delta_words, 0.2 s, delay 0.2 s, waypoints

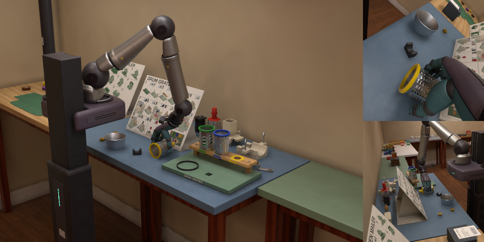R -89 840 2078, -1 100 -3, -74 1 67, 77, tips 15 0 125, 21 93 126, 4 93 126, -13 93 121, -28 95 107. Base. Camera 1759, 0 32 95, 100 0 0

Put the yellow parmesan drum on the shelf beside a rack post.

R left 1 up 1 near 2 tipaway 6 tipright 5 open 1t500499500i500500500m500501500r500501501l500500500 B501500500
